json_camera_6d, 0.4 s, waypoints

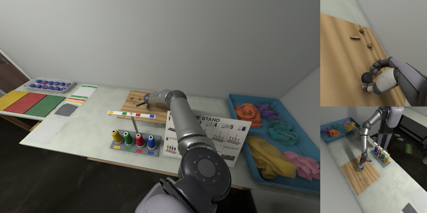R -107 -5 912, 0 66 75, -18 -74 65, 41, tips 13 13 105, 20 66 106, 5 66 105, -9 34 55. Base. Head -45 49. Camera 714, 0 -66 -75
{"arm": {"position": [-0.107, -0.005, 0.912], "rotation": [-0.983, 0.134, -0.122, -0.181, -0.739, 0.649], "gripper": 0.041, "thumb": [0.013, 0.013, 0.105], "index": [0.020, 0.066, 0.106], "middle": [0.005, 0.066, 0.105], "ring": [-0.009, 0.034, 0.055]}, "base": [0.000, 0.000, 0.000], "head": [-0.791, 0.849]}

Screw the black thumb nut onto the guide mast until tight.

{"arm": {"position": [-0.107, 0.001, 0.919], "rotation": [-0.984, 0.134, -0.122, -0.181, -0.740, 0.648], "gripper": 0.039, "thumb": [0.013, 0.015, 0.105], "index": [0.020, 0.064, 0.106], "middle": [0.005, 0.064, 0.105], "ring": [-0.009, 0.034, 0.055]}, "base": [0.000, 0.000, 0.000], "head": [-0.790, 0.849]}
